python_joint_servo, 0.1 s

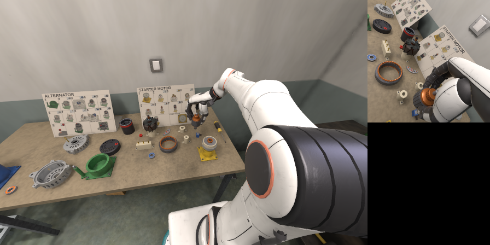R joints 18 -5 110 18 67 -89, 552 -26 203, 2 0 -100, 79 61 1, 44, tips 22 33 177, 34 98 178, 9 98 178, -14 60 79, -31 59 72. Torso joints 430. Base. Camera 24 141 655, 74 -13 -66, -17 -98 0
arm.servo_j([0.306, -0.092, 1.912, 0.311, 1.176, -1.556])
arm.gripper.move(0.044)
arm.move_thumb(0.022, 0.033, 0.177)
arm.move_index(0.034, 0.098, 0.178)
arm.move_middle(0.009, 0.098, 0.178)
arm.move_ring(-0.014, 0.060, 0.079)
arm.move_little(-0.031, 0.059, 0.072)
torso.move(0.430)
base.move(0.000, 0.000, 0.000)

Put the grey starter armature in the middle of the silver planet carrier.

arm.servo_j([0.397, -0.159, 1.925, 0.255, 1.345, -1.694])
arm.gripper.move(0.029)
arm.move_thumb(0.023, 0.057, 0.171)
arm.move_index(0.032, 0.085, 0.175)
arm.move_middle(0.008, 0.087, 0.174)
arm.move_little(-0.030, 0.059, 0.072)
